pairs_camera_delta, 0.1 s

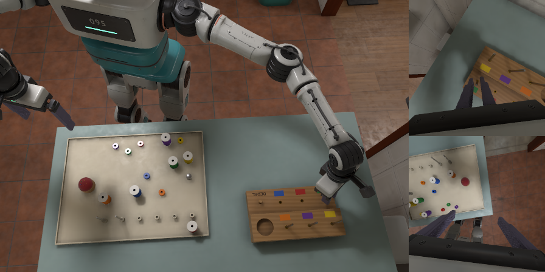R -441 -46 873, 0 38 92, -97 -23 10, 128. L 385 188 956, 17 55 82, -74 62 -26, 19. Base. Camera 1030, 0 -38 -92

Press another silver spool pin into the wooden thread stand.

L: position x=+0 y=+0 z=+0
